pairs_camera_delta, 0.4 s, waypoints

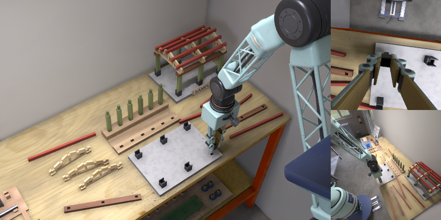R 198 137 1632, -3 66 75, -81 43 -41, 22. Base. Camera 1379, 3 -66 -75

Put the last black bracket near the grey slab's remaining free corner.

position x=+1 y=+12 z=+11 rotation rx=+0.0 ry=-0.1 rz=-0.2 grip=-22 | base forward=+0 left=+0 turn_left=+0.0
